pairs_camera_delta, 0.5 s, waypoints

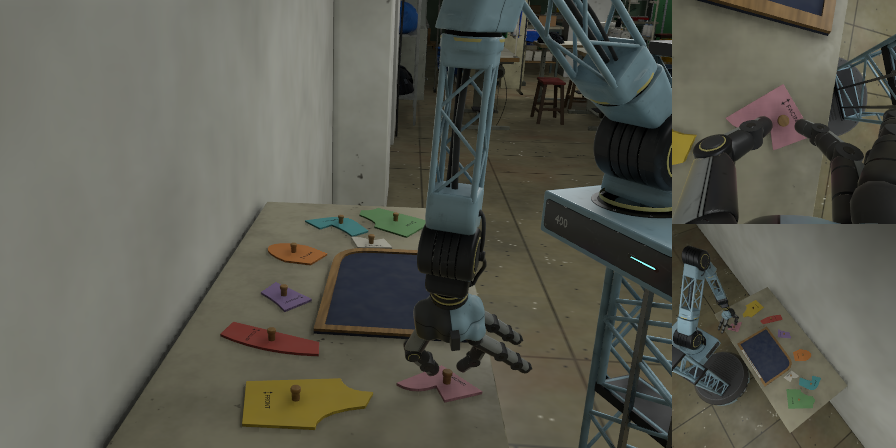R 196 245 1199, 10 74 66, 99 -11 -3, 30, tips 0 -28 176, 30 125 157, 0 25 178, -30 125 157. Camera 681, 1 -94 -34

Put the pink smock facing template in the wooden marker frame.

position x=+1 y=+12 z=+9 rotation rx=-0.1 ry=-0.1 rz=+0.1 grip=-1 thumb thumb_x=+0 thumb_y=+0 thumb_z=+0 index index_x=+0 index_y=+0 index_z=-1 middle middle_x=+0 middle_y=+0 middle_z=+0 ring ring_x=+0 ring_y=+0 ring_z=-1
